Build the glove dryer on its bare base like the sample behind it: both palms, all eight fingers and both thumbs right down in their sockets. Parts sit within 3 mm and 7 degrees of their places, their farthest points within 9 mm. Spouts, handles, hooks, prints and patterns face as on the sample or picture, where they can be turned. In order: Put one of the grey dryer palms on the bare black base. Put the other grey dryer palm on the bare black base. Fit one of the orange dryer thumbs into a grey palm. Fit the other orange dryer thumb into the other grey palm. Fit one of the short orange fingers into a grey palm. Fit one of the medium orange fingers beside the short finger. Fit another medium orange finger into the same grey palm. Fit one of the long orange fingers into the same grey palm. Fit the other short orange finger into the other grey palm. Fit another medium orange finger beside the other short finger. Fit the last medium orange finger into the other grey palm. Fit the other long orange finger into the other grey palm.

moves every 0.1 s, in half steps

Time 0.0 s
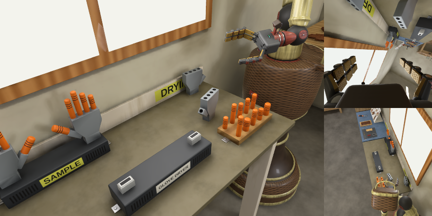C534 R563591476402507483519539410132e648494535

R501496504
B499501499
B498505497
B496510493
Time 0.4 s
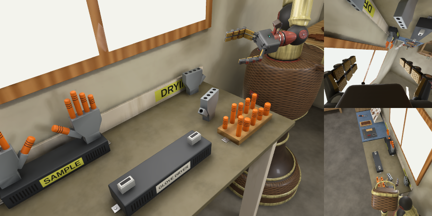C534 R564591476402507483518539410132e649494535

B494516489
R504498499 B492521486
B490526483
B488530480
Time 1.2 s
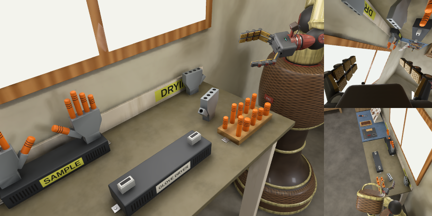C534 R576591469400507495508539408132e665494519

B482550467
B481552466
B481554464
B480554463
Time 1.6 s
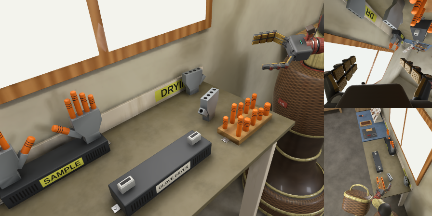C534 R585591461400507505499539408132e679494503

B480555463
B479556463
B480556463
B480555463
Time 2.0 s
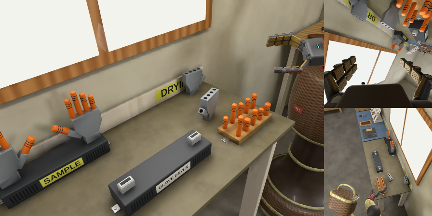C534 R595591453401507515489539409132e692494485

B481553465
B481551466
B482549467
B483546469
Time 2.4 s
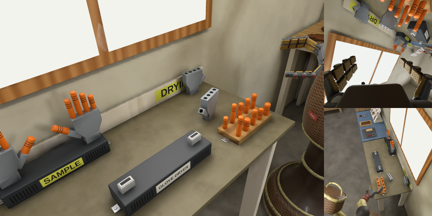C534 R602591445403507524480539410132e702494467

B484543472
B485539474
B487535477
B489530480
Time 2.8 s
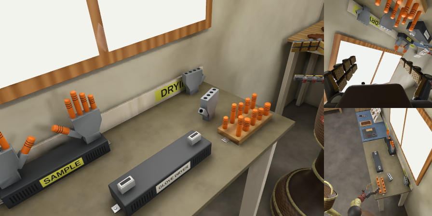C534 R607591438405507531474539412132e709494452

B490525483
B492520486
B494515489
B496510493
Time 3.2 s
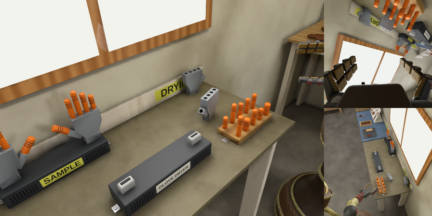C534 R610591434406507535471539413132e712494444

hold
B500504497
B502509493
B504518486
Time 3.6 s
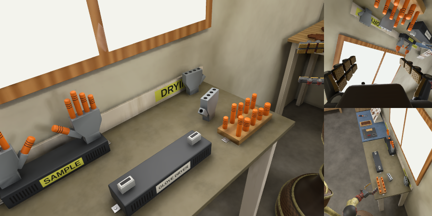C534 R609591434407507536469539413132e712494441

B506526480
B508534473
B510541468
B511547462
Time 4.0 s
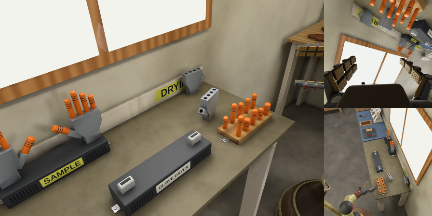C534 R604591429410507543463539416132e708494430

B513553458
B514559453
B516564450
B517568446
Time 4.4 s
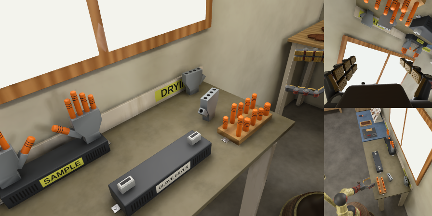C534 R596591421416507554452539421132e699494409

B518571444
B518573442
B519574441
B519575440
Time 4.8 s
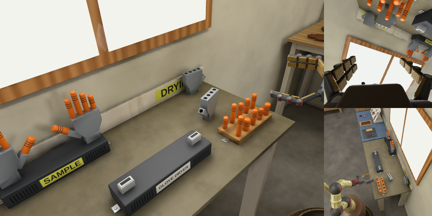C534 R584591413426507567440539430132e685494385

B519575441
B519574442
B518571443
B517568445
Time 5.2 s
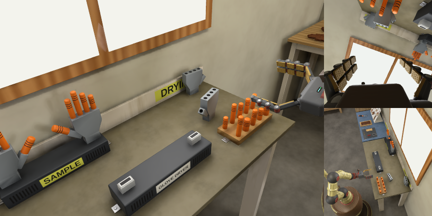C534 R571591408438507578430539441132e666494364

B516565448
B515561452
B513555457
B512549461
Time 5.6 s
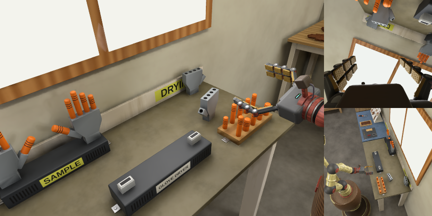C534 R560591405449507586422539451132e648494348

B510542466
B508536472
B506528478
B505521484
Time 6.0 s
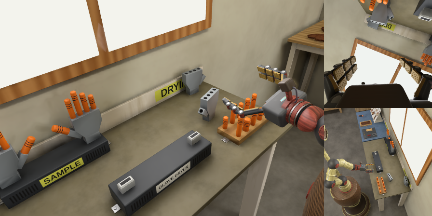C534 R553591404456507589419539457132e636494340

B503512490
hold
hold
hold
